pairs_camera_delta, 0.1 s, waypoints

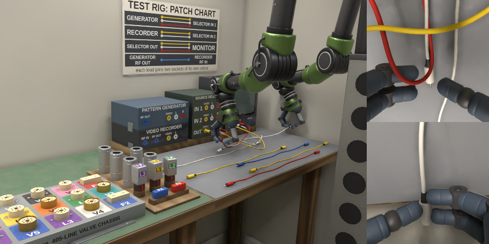R 514 32 1685, -2 95 30, -70 -22 68, 4, tips 0 -14 126, 12 7 129, -12 9 129. L 152 87 1377, -18 91 36, 61 39 -68, 19, tips 0 18 129, 12 -18 131, -12 -17 130. Base. Camera 413, 3 -98 -21

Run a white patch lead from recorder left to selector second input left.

R: position x=+0 y=+1 z=+1 grip=-4 thumb thumb_x=+0 thumb_y=+9 thumb_z=-5 index index_x=+0 index_y=-8 index_z=-4 middle middle_x=+0 middle_y=-8 middle_z=-4 | L: position x=+0 y=+1 z=-1 rotation rx=-0.2 ry=-0.1 rz=+0.0 grip=-1 thumb thumb_x=+0 thumb_y=+0 thumb_z=+0 index index_x=+0 index_y=+1 index_z=+0 middle middle_x=+0 middle_y=+0 middle_z=+1 | base forward=+0 left=+0 turn_left=+0.0
